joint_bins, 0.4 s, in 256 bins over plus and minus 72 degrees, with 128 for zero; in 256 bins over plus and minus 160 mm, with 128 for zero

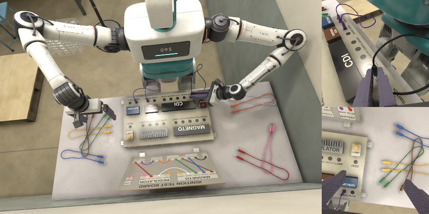R joints -17 128 23 113 -55 78 -147, 383 -333 259, 0 0 -100, 0 -100 0, 128. L joints 82 75 -115 128 124 -49 92, 221 133 67, -32 -70 -64, -91 40 1, 10. Torso joints 337. Base. Camera 653 -1 1017, -37 -6 -93, 6 99 -9

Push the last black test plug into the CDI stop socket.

128 128 128 128 128 128 128 255 125 126 127 125 126 131 126 0 128 128 128 128
